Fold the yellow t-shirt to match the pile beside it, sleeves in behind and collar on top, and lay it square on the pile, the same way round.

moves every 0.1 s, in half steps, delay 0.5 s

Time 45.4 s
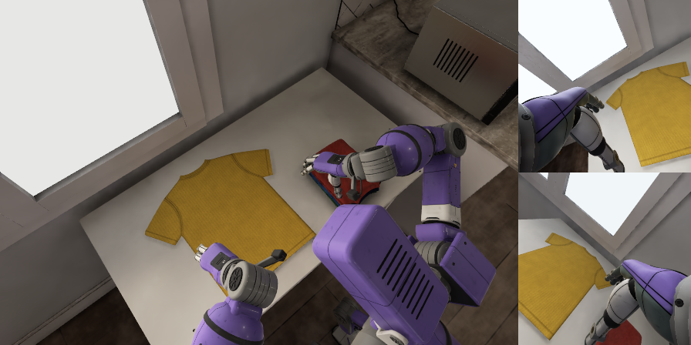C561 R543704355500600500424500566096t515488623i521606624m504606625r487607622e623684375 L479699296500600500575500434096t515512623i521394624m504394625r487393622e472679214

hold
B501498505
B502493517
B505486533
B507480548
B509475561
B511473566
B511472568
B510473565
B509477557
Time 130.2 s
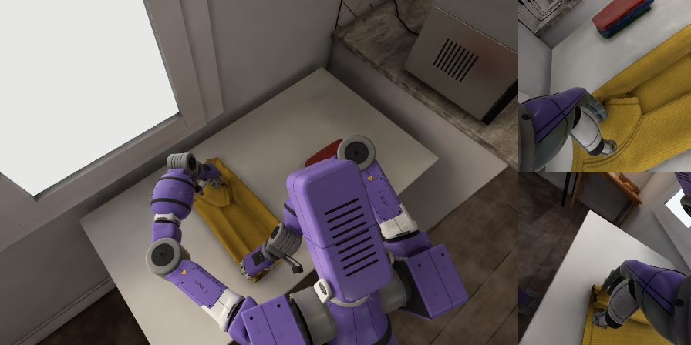C561 R500768310512599510408515465044t516517624i521577625m504577625r487577622e562681363 L453767383481597485427476436044t515483624i521423625m504424625r487423621e441712304

R517502512 L515500513
R517502512 L515500513
R516500510 L514500511
R516500510 L514500511
R516500510 L514500511
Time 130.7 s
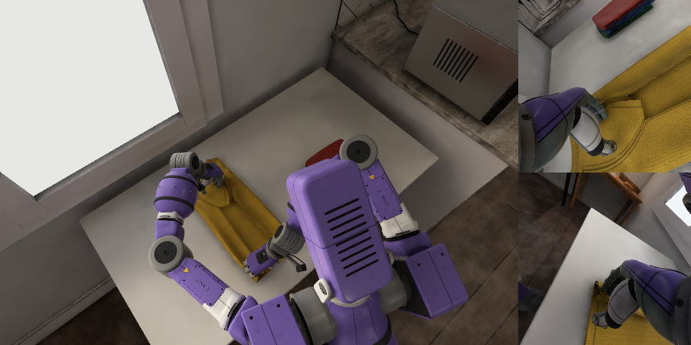C561 R503769312512599510408515465044t516517624i521577625m504577625r487577622e565681365 L456768385481597485427476436044t515483624i521423625m504424625r487423621e443712306

R514500511 L514500511
R513500509 L514500511
R515502508 L514500511
R515502508e520508508 L512500512
R513500509e522512509 L512500510
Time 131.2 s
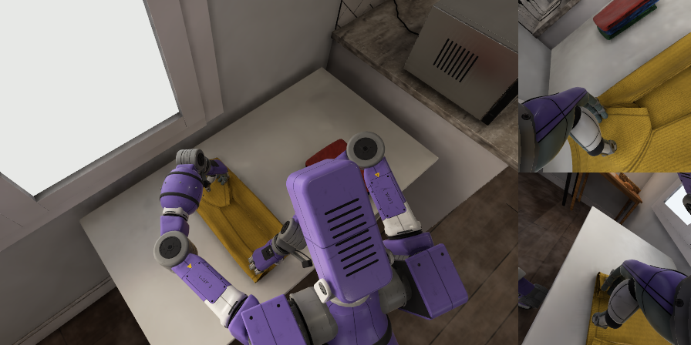C561 R508769315512599510408515465044t516517624i521577625m504577625r487577622e571681366 L460768388481597485427475436044t515483624i521423625m504424625r487423621e445713309

R512500510e522514509 L511500508
R511498508e519508506 L510496506
R509492509 L509492509
R508486507 L508488507
R508482507 L507482505
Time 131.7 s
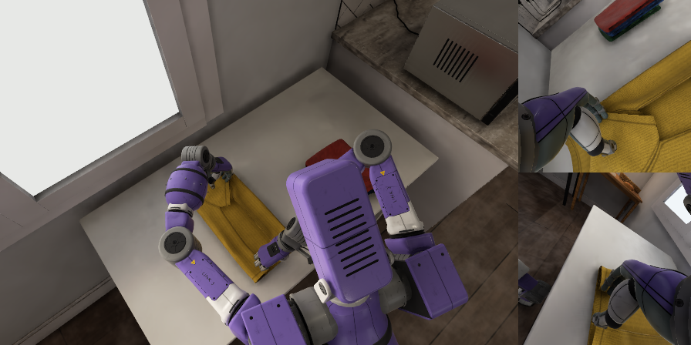C561 R511769317512599510408515465044t516517624i521577625m504577625r487577622e576682368 L463767391481597485427476436044t515483624i521423625m504424625r487423621e448713312

R507478505 L506478504
R506478504 L504480504
R504482503 L504484503
R504488503 L504488503
R503494501
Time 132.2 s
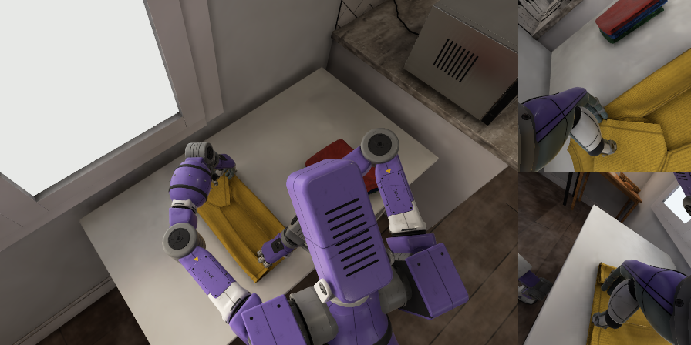C561 R514767320512599510408515465044t516517624i521577625m504577625r487577622e581681369 L466766393481597485427476436044t515483624i521423625m504424625r487423621e450711314

L500498500
hold
hold
hold
R500500504 B499500501
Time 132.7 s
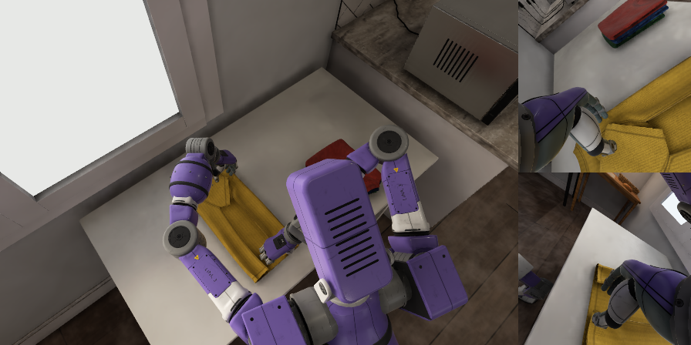C561 R516763321512599510408515465044t516517624i521577625m504577625r487577622e584678368 L467761394481597485427476436044t515483624i521423625m504424625r487423621e450710315

R500500509500502500500 B497499504
R501500511500504500500 B496499507
R501500515500504500500 B494498509
R499500521500504500500 B492498511
R501498524500506500500 B491497513
R502498526500506500500 B489497516
R502500530500508500500 B488497518
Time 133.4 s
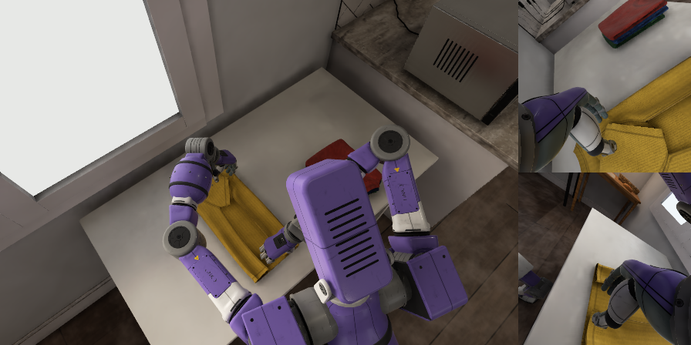C561 R515763321512599510408515465044t516517624i521577625m504577625r487577622e584678368 L466761392481597485428476436044t515483624i521423625m504424625r487423621e450710313

R503500532500508500500e517494498 B487496519
R502500535500508500500 Le499492503 B486496520
R502500539500508500500 B485496521
R501500538502508499500 B485496522
R502500539502510499500 B485495523
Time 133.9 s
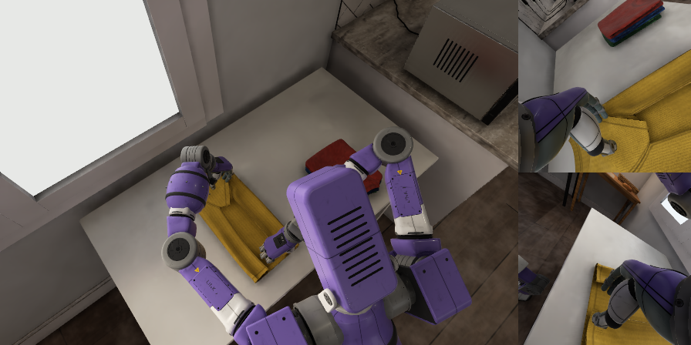C561 R515763321512599509408515465044t516517624i521577625m504577625r487577622e586678366 L463761384482597484431476432044t515483624i521423625m504424625r487423621e451710303

R502500539500510500500 B485495523
R502500539500510500500 B485495523
R502500539500508500500 B485496522
R501500538500508500500 B485496521
R502500535500508500500 B486496520
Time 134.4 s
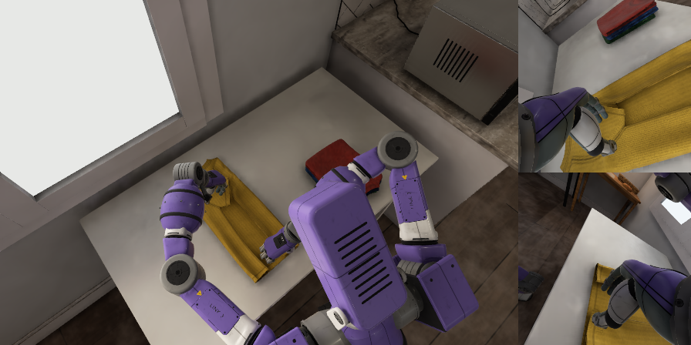C561 R515763321512599510408515465044t516517624i521577625m504577625r487577622e588677362 L458761369483597482436476427044t515483624i521423625m504424625r487423621e453709288

R503500532500508500500 B487496519
R502500530500508500500 B488497517
R500500527500506500500e512498501 B489497516
R500500522500504500500e509496500 B491497514
R501500520500504500500 B493498511
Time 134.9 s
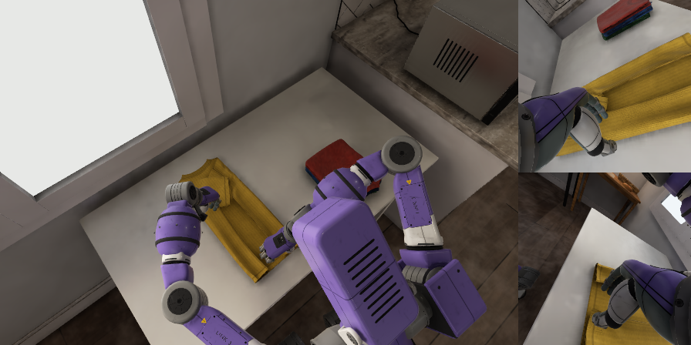C561 R515763321512599510408515465044t516517624i521577625m504577625r487577622e590678359 L454761354485597481443476422044t515483624i521423625m504424625r487423621e456709272

R499500516500504500500 B494499508
R498500510 B496499506
R500500504 B498499504
hold
hold
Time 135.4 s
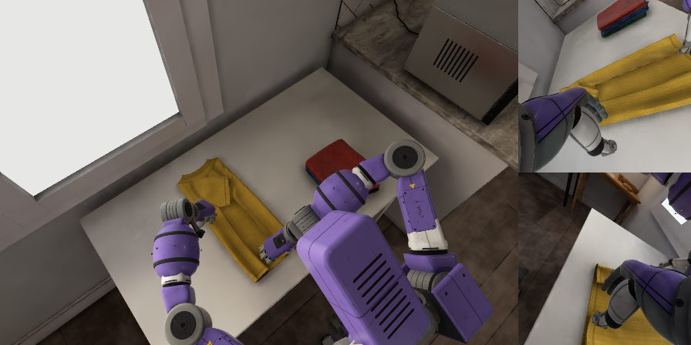C561 R515763321512599509408515464044t516517624i521577625m504577625r487577622e591678357 L453761343486597480448476418044t515483624i521423625m504424625r487423621e459709262

hold
hold
R501500502500504500500t499504500i500497500m500496500r500495500 L504498496502496499500t500496500i500504500m500504500r500504500
R504498503499508503500i500496500m500495500 L511498490504492498500
R504498504499512503500i500496500r500497500 L517498485504490498500t500499500i500499500m500501500
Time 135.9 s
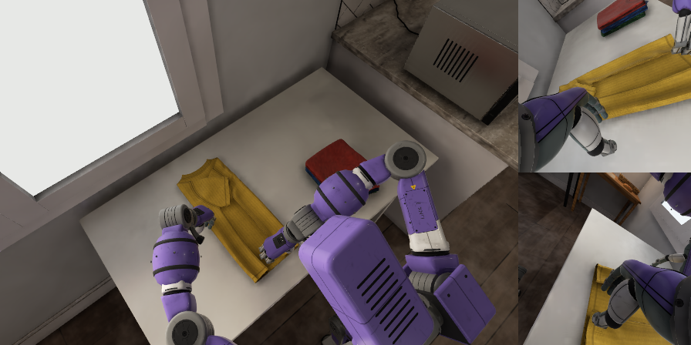C561 R515763321512599509408515464044t516517624i521577625m504577625r487577622e591679356 L452761340486597480449476418044t515483624i521423625m504424625r487423621e459709260

R508498507497516504500t500504499i500499500m500499500 L523496480506486499500t500492499i500503500m500502500
R509498509498518505500t501512498i500495500m500498500 L530494474508480498500t500499500i500502500m500501500
R509498509498520505500t500501500i500501500m499500500 L533494472509478496500t500495499i500503500m500502499
R509498509498524505500t500496500i500500501m500501500e523516506 L535496472509478496500t500502500m500501500
R509498509498524505500t500494501m500501500e527526509 L535498472509478496500
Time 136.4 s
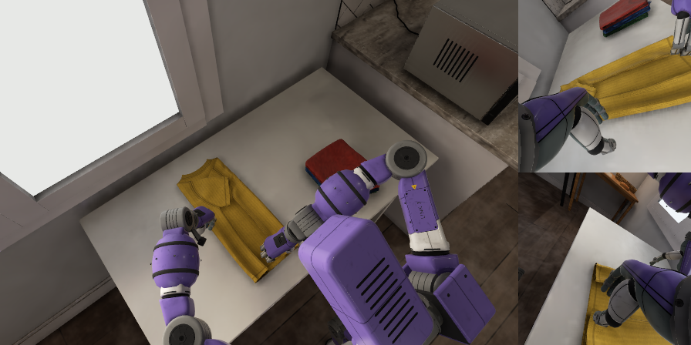C561 R516762322511599508406514469037t515521624i521573625m504572625r487572622e592679357 L454761339488597481453478415038t515480624i521426625m504427625r487427621e457709256

R508498512498524505500e527528509 L535498472509478496500m500499500
R510500511498524505500 L535498472509476496500i500499500
R509500509498524505500 L537498471509476496500
R508500507498522505500 L538500472509478496500
R506500508498522505500 L536500473509478496500e495498467
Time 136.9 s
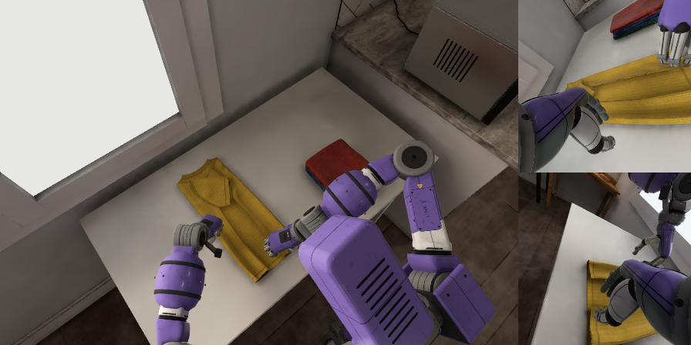C561 R518762324508600504401508488035t515523624i521572626m504572625r487572622e599682358 L463760332493599487470486406033t515477624i521429625m504429625r487427621e452709242

R506500508498522505500 L534500474509478496500e497498470
R506500508498524505500 L535498476510478497500e497504472
R506500508498524505500 L539502474507476496500e499506480
R506502508500524504500 L539504474505476497500
R506504508500526504500 L538506477504476498500
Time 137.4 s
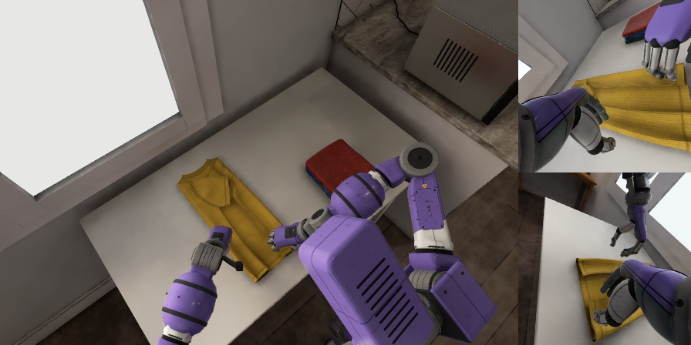C561 R520762327503600501401503510035t515522624i521572626m504572625r487572622e604687360 L474759324498600495491495400035t515477624i521428625m504428625r487427621e450709231

R505504506500526504500 L536510478504476498500
R505506506500526504500 L538512477504474498500
R505508506500526504500 L539512479504474498500
R504508507500524504500 L538512481504476498500
R503508505500522504500 L533514481504480498500
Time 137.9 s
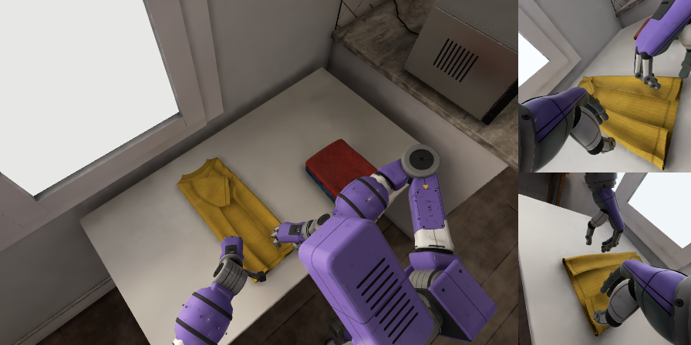C561 R521762329498600500406499533035t515522624i521572626m504572625r487572622e606691360 L484760318500600502513502401035t515477624i521428625m504428625r487427621e450711226

R503506505499518503500 L528512484502482499500
R502506504501514502500 L523510488502486499500
R502504504501510502500e489500501 L516506492502490499500e503504514
L509504496
R500500500
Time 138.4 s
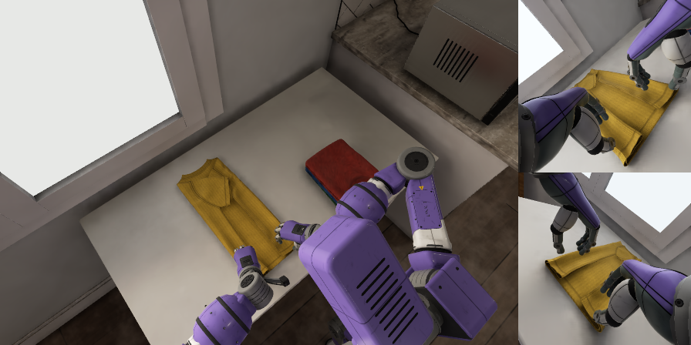C561 R522764331494600500416495554035t515522624i521572626m504572625r487572622e605695361 L494763313501600507535506407035t515477624i521428625m504428625r487427621e451717229

hold
hold
R500504500 L497504499
R500508500 L498508501
R498512501 L500512500
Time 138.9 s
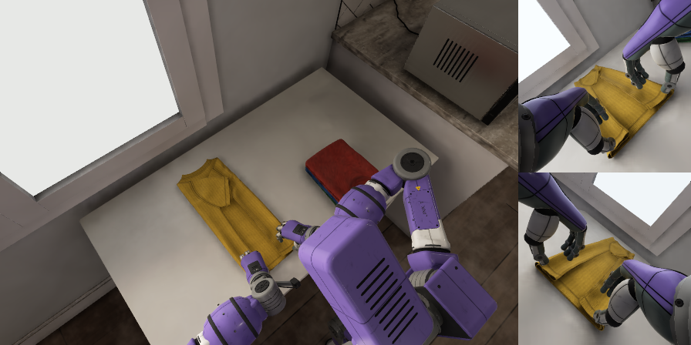C561 R523765331493600501420494560035t515522624i521572626m504572625r487572622e603696361 L497764311501600508542507410035t515477624i521428625m504428625r487427621e451718233

R499514503 L500514500
R499516503503502501500 L500516500
R500516500 L498516501
R500516500501500502500 L498516501
R498516501 L498516501
R498516501 L500516500
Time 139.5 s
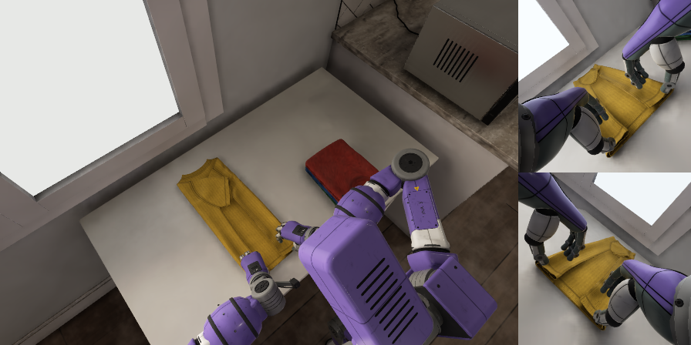C561 R522767331493600501420494560035t515522624i521572626m504572625r487572622e603698361 L497767311501600508542506410035t515477624i521428625m504428625r487427621e452720232

R500516500 L500514500
R498512501503500501500 L501512502
R499508503 L501510502
Lt500501500
R501506502
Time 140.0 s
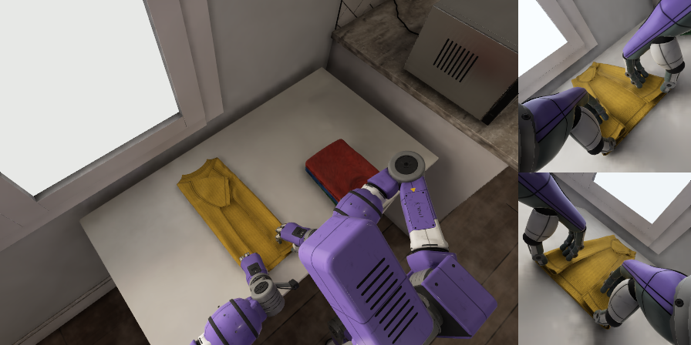C561 R522771332492600502421492561035t515522624i521572626m504572625r487572622e602701361 L497771311501600508542507410035t515477624i521428625m504428625r487427621e452722232

Lr500502500
Lt501495500i500502500m500501500r500505500
Lt501490499i500505500m500502500
Rt499499500 Lt501486498i500507499m500503500
Lt501491498m500503499r500503500
Lt500497500m500503500r500504500
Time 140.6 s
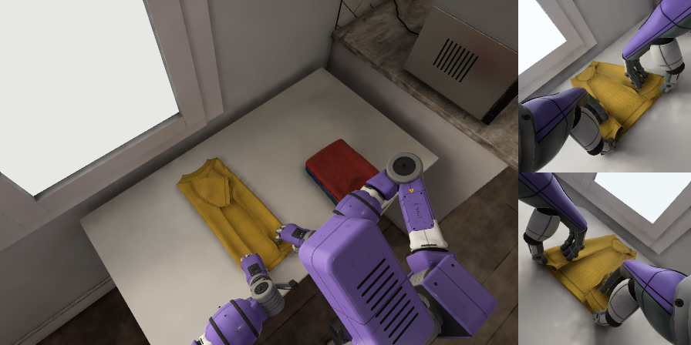C561 R522772332491600503421491560035t515522624i521572626m504572625r487572622e602702361 L497772311501600508542507410035t515478624i521428625m504428625r487427621e452723232

Lt500503501i500501500
Lt500504501i500500501r500503500
Rt499500501 Lt500504501
Lt500503501i500499500r500502500
Lt499503501i500499500
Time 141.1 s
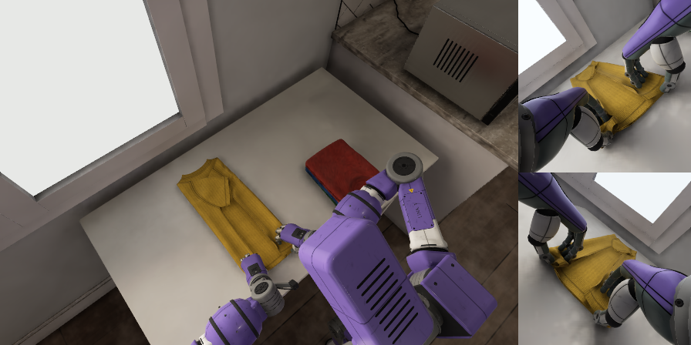C561 R522772332491600503421491560035t515522624i521572626m504572625r487572622e602702361 L497773311501600508542507410018t516466622i521434624m504431624r487434621e452723232

hold
Rt499499500
Rt499501500i500497499m500499500r500498500 Lt500501500
R497506504t500505500i500493500m500496501r500494500 L498502501t501492498i500504499m500504499
R494506505i500494500m500496500 L496502506t502481494i500510497m500507498
R492506506t500505500i500495500m500495500r500494500 L495502509t503472489i499516495m500510497
R492506506t500505500i500493500m500494500r500494500 L495502509i499513496r500502500
R493506508t500505500r500494500 L495502509t502483493i500512496m500506499
R493506508t500505500i500494500m500495500r500494500 L495502509t502483492i500513496r500503500
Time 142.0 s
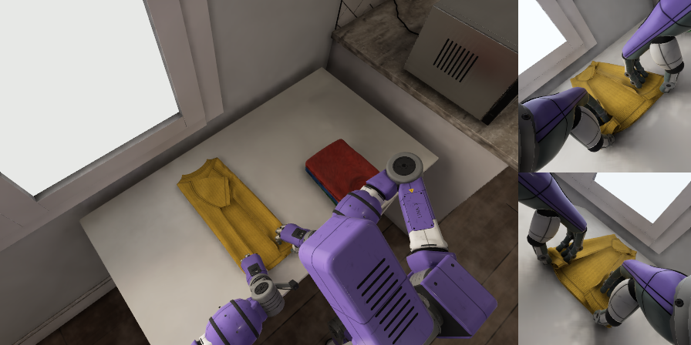C561 R522772332491600503421491560034t515522625i521570625m504571625r487571622e601702361 L497773311501600508542507410023t515471624i521434625m504432625r487437621e452723232

R493506508t500505500i500493500m500495500r500494500 L495502509t502482491i500514495m501506498
R492506506t500505500i500493500m500495500r500494500 L495502509t502481491i499515495m501507498r500503500
R492506506t500505500i500493499m500495500r500494500 L495502509
R492506506t501506499i500493498m500495500r500494499 L496502511i499516495m500507498
R494506505t501502499i500493498m500495500r500494499 Lt502479490i499516494m500507498r500502500
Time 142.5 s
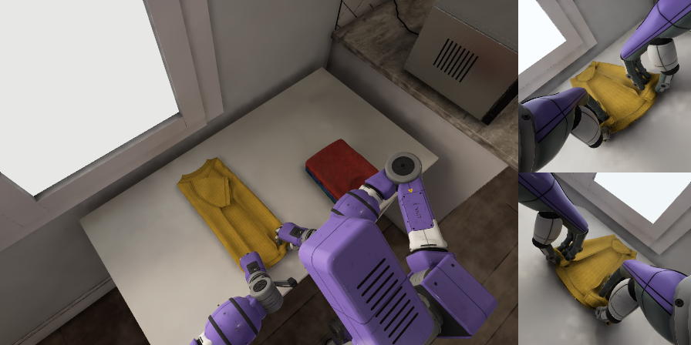C561 R520773333491600503421491560017t515530625i521560626m504563625r487561622e601702361 L496773313501600508542507410002t517457620i521440624m504440623r487439621e453723233

R497506504m500495500r500494500 L497502504i499517494
Rm500495500 Lm500507497r500502500
Rm500494500 Lt502478489i500518493m500508497
Rt500506499i499499500m500499499 Lt502477489r500502500
Rt501519495i499492497m501496497
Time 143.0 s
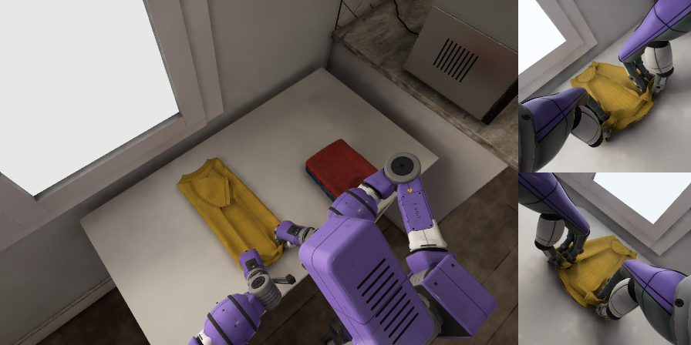C561 R518772335491600503421491560006t515532625i521552626m504555625r487552622e600702361 L495773315501600508542507410001t517457621i521441625m504441624r487443621e453723234

Rt503531488i498485493m501493495 Lm501508497
Rt504536484i498481491m501490495 Li498518493
hold
L500504500t502476488r500501500
Rt504535484i498480490m500490495 Li498519492
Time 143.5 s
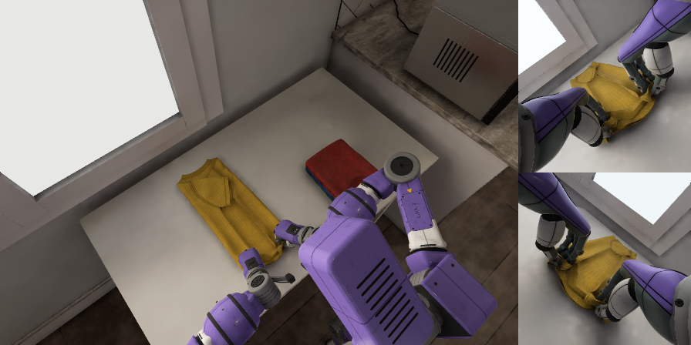C561 R518772335491600503421491560004t515531625i521550625m504551625r487548622e600702361 L495773316501600508542507410001t517457622i522441625m504443624r487446621e453723234

Lm500509496
R500502504 L496500502
R495496509497500499500t504536484 L494494505e498486505
R491486513m500489495 L489484510497500499500e496480506
R487478518497500499500 L487472515t502475488
R482470522496500497500 L485464519r500501500
R480464528496500497500t504536484e496464496 L480460523
R478460529496500497500m502489494 L477460525499500498500i498520492
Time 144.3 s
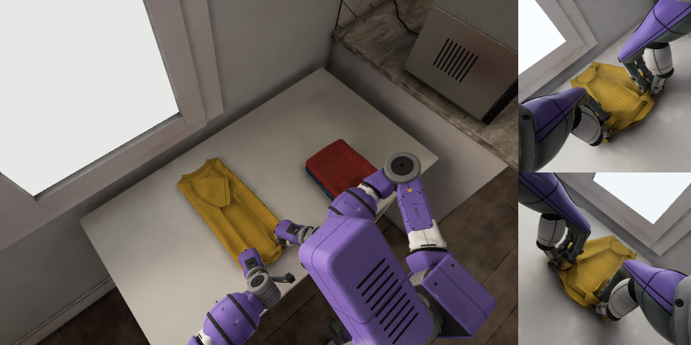C561 R517772336491600502421492560002t516533625i522549625m505550625r487548622e600701361 L494772316501600508542507410000t517457622i522441625m504443625r487447621e452722234

R477460529i497479490 L478460527
R477462529 L479462526497500499500
R477460529 L478460529m501509496
R477462529499500498500 L478460529
R475462530 L477460529t503475487
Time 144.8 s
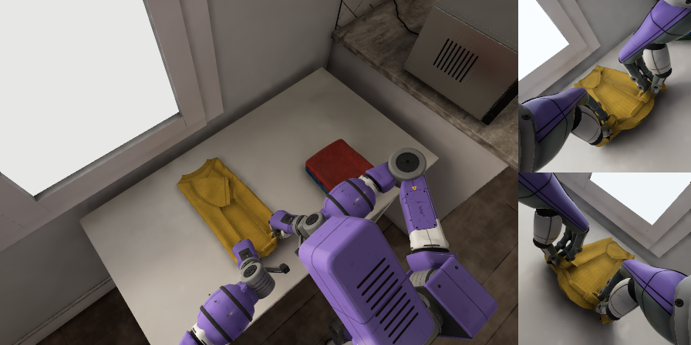C561 R513764342494600500421495561002t516533625i522550625m504550626r487547622e600694361 L489763321502600507542505410000t517457622i521440626m504443625r487448621e452716236

R475462530 L477462529
R475462530 L477462529499500498500
R475462530 L475462530
R476464532498500501500 L475464530e503476519
R476464532e488478493 L476464532
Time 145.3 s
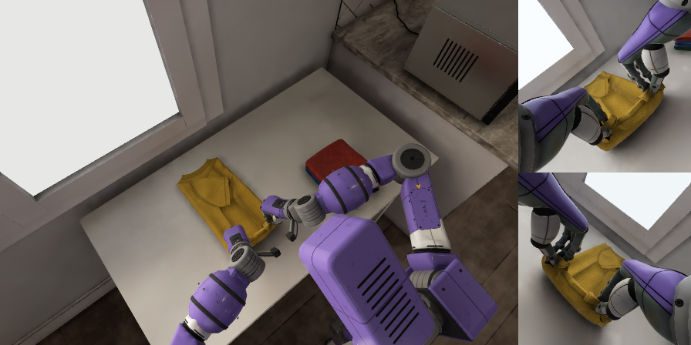C561 R506754350495600499421497561002t516533625i521549625m507550626r487547622e598688360 L483752329502600505542504410000t516457622i520441626m504444625r487448621e452710240

R476464532e483478493 L476464532
R472460534500500500500 L474462533500500500500
R475466535499500498500 L473468531
R474464533 L474468533
R474464533 L472466534500500500500
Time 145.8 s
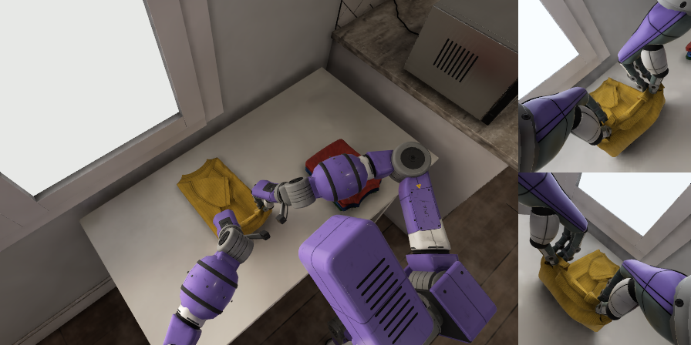C561 R500744358495600497421497561002t516533625i521549625m507550626r487547622e595683358 L477742337503600504542502409000t516457622i520441626m504444625r487448621e453705245

R477468529500500500500 L476472532
R478472529 L478474527500500500500
R482478522 L482480522
R487486515500500500500 L487486515
R493492508 L494492510500500500500
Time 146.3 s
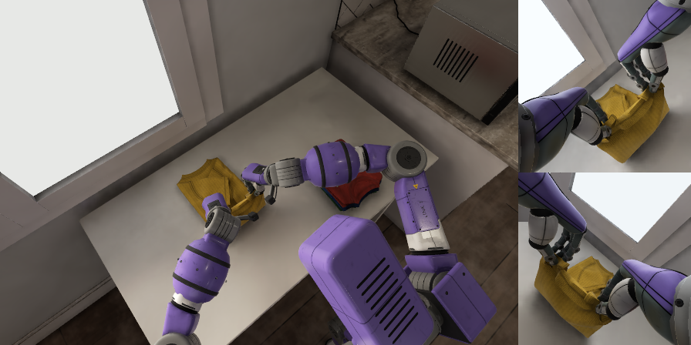C561 R492734367495600497420498560002t516533625i521549625m507550626r487547622e590680357 L470733346504600504542502409000t516457622i520441626m504444625r487448621e455700251

hold
R501500502
hold
hold
hold
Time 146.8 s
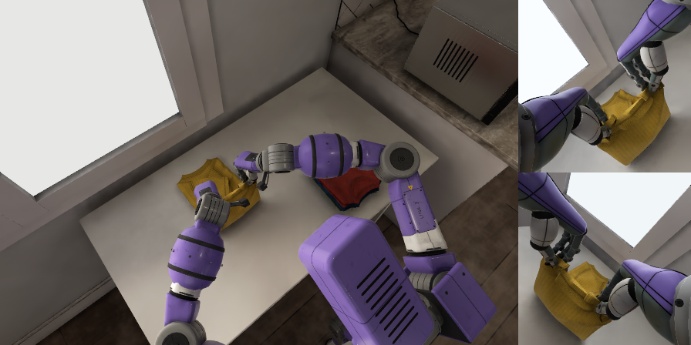C561 R488728372496600497420499560002t516533625i521549625m507550626r487547622e585680356 L465728351504600503542501409000t516457622i520441626m504444625r487448621e457698256

hold
R501500497 L501500497 B501500500
R504500496 L504500494 B503500500
R506500495 L505500493 B504500500
R507500492 L505502493 B506500500
R507500488 L508500489 B507500500
R511500486 L511500486 B509500500
R513500485499500498500 L513500485 B510500499
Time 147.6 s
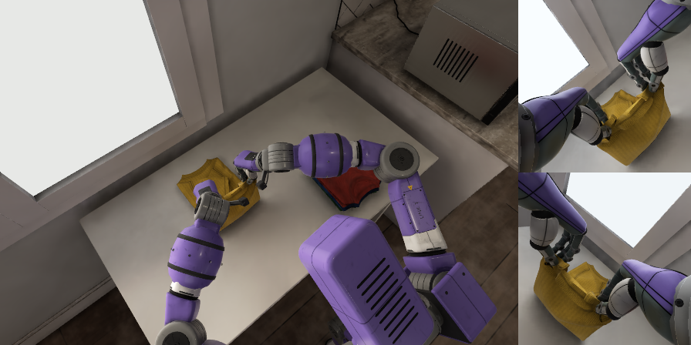C561 R488728372496600497420498560002t516533625i521549625m507550626r487547622e586679356 L466728351504600504542502409000t516457622i520441626m504444625r487448621e456698256

R514500484 L514500484 B511500499
R515500481 L515500481 B512501500
R516500479 L516500479 B514501500
R517500476 L517502476e494494483 B514500500
R520500477 L520500477 B515500500
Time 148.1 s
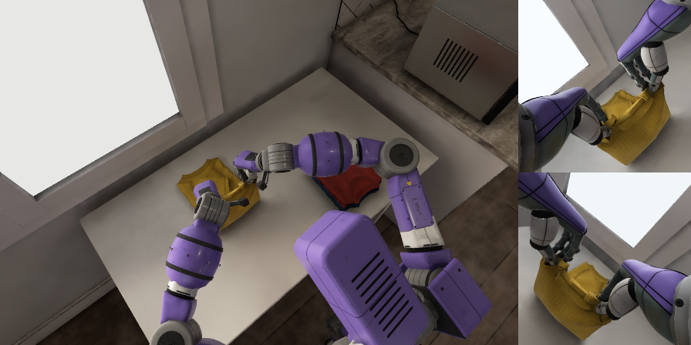C561 R488728372496600497420498561002t516533625i521549625m507550626r487547622e586679360 L466728351504600504542502409000t516457622i520441626m504444625r487448621e453698257

R522500476 L522498476 B516500499
R521500474 L521500474 B516500499
R519500475e519490497 L519502475 B516500500
R521500474e519490497 L521500474 B517501500
R522498473e517494498 L522498473 B517501499
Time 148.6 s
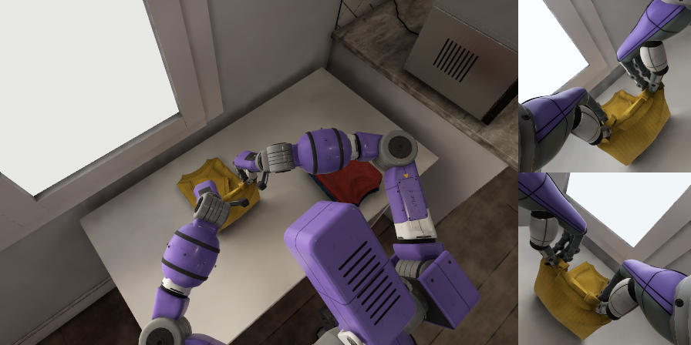C561 R488728372496600497420499561002t516533625i521549625m507550626r487547622e586677366 L465728351504600504542502409000t516457622i520441626m504444625r487448621e447698258

R521500474e517494498 L521500474 B517500499
R519502475 L519500475 B516500500
R521500474 L522498476 B516500500
R518500478 L520500477 B515501500
R518500478 L517500476 B514501500
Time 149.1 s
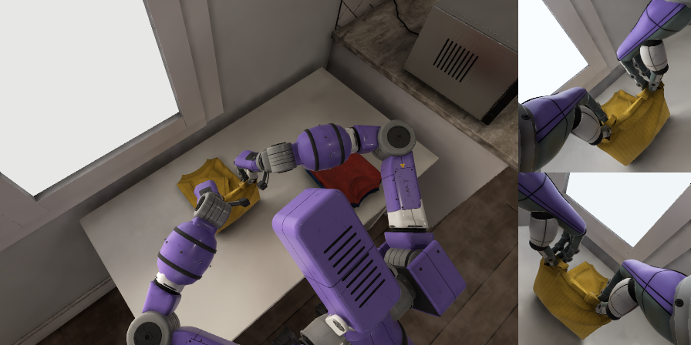C561 R489728372496600497421499561002t516533625i521549625m507550626r487547622e585676372 L466728351504600504542502409000t516457622i520441626m504444625r487448621e439698262

R518500478 L516500479 B513500499
R516498479 L517500480e498492492 B513500499
R514500484 L516500483 B512500500
R513500485 L512500483 B510500500
R511498486 L511500486 B508500500
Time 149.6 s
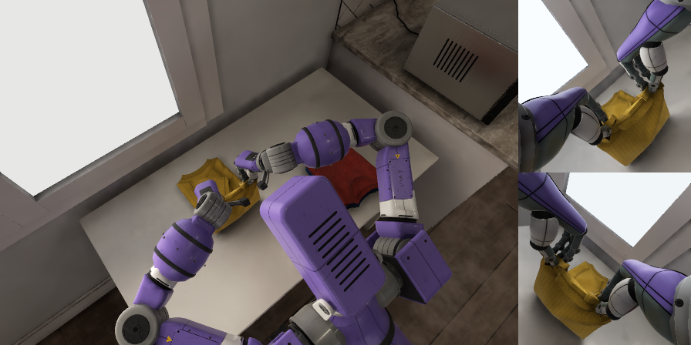C561 R489728372496600497421499561002t516533625i521549625m507550626r487547622e584675378 L466728351504600504542502409000t516457622i520441626m504444625r487448621e433698265

R510498488 L510500488 B507500500
R508500489 L509500491 B506500500
R505500493 L505500493 B505500500
R503500496 B503500500
R503500496 L503498496
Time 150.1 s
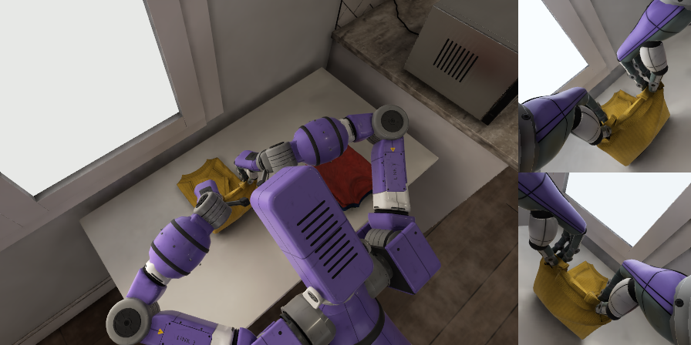C561 R489728372496600497421499561002t516533625i521549625m507550626r487547622e583675383 L466728351504600504541502409000t516457622i520441626m504444625r487448621e429697268

hold
hold
hold
hold
hold
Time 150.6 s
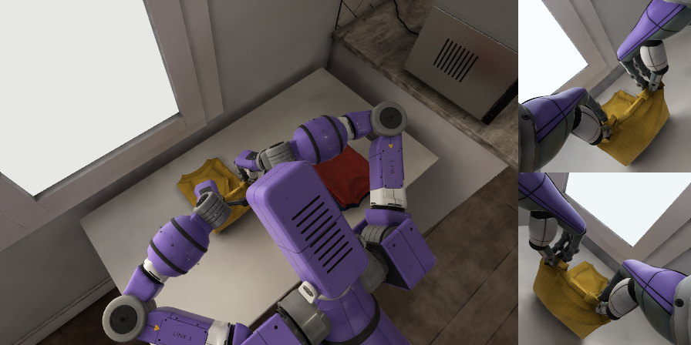C561 R489728372496600497421499561002t516533625i521549625m507550626r487547622e582675384 L466728351504600503541501409000t516457622i520441626m504444625r487448621e428697269

hold
R497504504 L497504504
R493508508499500498500e495516507 L493508508499500498500
R488512512497500499500e489526510 L490512512496500497500
R486516516496500497500e487522509 L486516516496500497500
R483520520496500497500 L483520520496500497500
R478524524496500497500 L478524522496500497500
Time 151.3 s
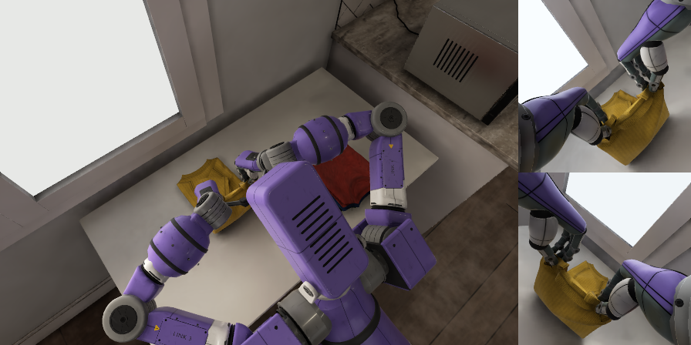C561 R489729372496600497421499561002t516533625i521549625m507550626r487547622e582675384 L466728351504600504541501409000t516457622i520441626m504444625r487448621e428697269

R478526527496498496500 L477526525496500496500
R477526525494498496500 L478528527496500496500
R477526525495500498500 L478526527496500497500
R479526526496500497500 L479526526495500498500
R478526527496500496500 L477528525494500496500
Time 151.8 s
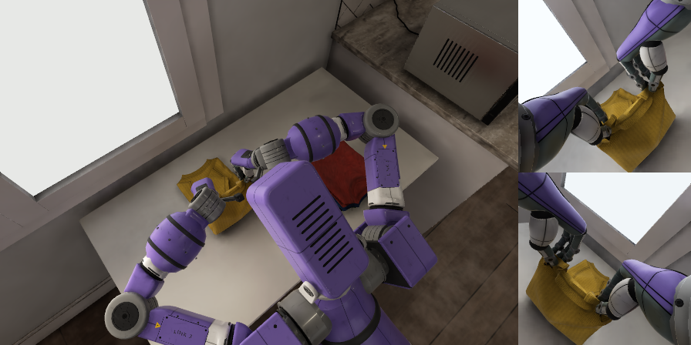C561 R485733377499600494421503561002t516533625i521549625m507550626r487547622e578680386 L462733356507600500541497409000t516457622i520441626m504444625r487448621e428700271

R478526527496500496500 L478526527496500496500
R477526525496500497500 L479526526496500496500
R479526526496500497500 L478528524496498497500r500501500
R479526526494498496500 L479526526496500497500
R479526526494500496500 L478526527496500496500
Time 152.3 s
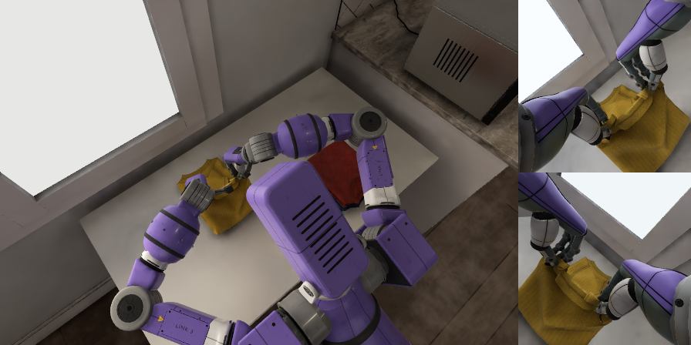C561 R479740384503599489420509560002t516533625i521549625m507550626r487547622e572684387 L456740363511599495541491409000t516457622i520441626m504444625r487448621e429703275

R477528525496500496500 L479528526494500496500
R479528526496500496500 L478528524494500496500e510502524
R479528526494500496500 L479528526496500496500
R479526526494500496500 L479526526496500496500
R479526526496500496500 L481526525496500496500i500520492
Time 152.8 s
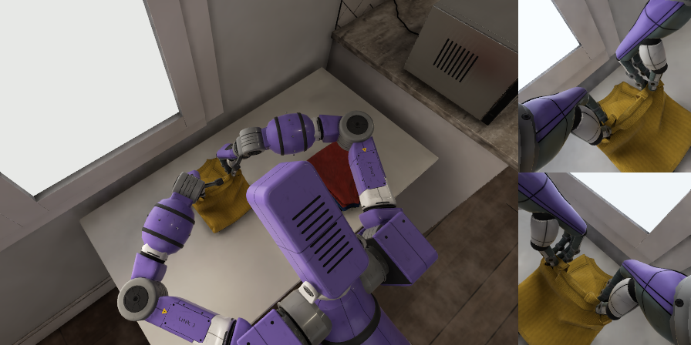C561 R473747390507598483420515559002t516533625i521549625m507550626r487547622e565689387 L450747370515598490541485410000t516457622i520441626m504444625r487449621e431707280

R480528523496500496500 L478526524494500496500
R480528523494500496500 L478528524493500495500
R479528526494500496500 L481528525494500496500
R481528525496500496500 L481528525496500496500t503474487
R480526523496498496500 L480526523496500496500
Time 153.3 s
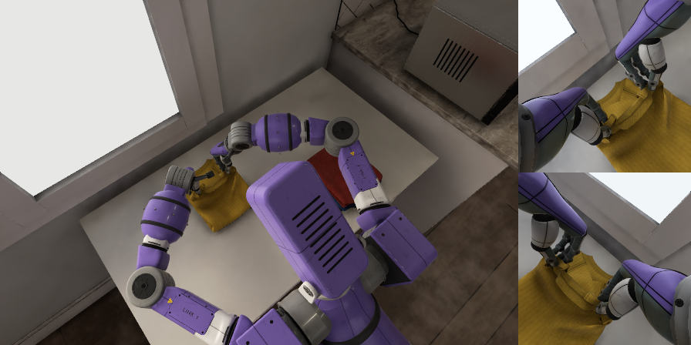C561 R467755397511597478421522558001t516533625i521549625m507549626r487547622e556695386 L445755376519597485539478411000t516457622i520441626m504444625r487449621e434709287

R484522521496498496500 L483522520496500496500
R487518518496500497500i498480490 L487518518496500497500i500521491m501509496
R490516512 L489516514497500499500
R493510508499500498500 L494510510
R496506504
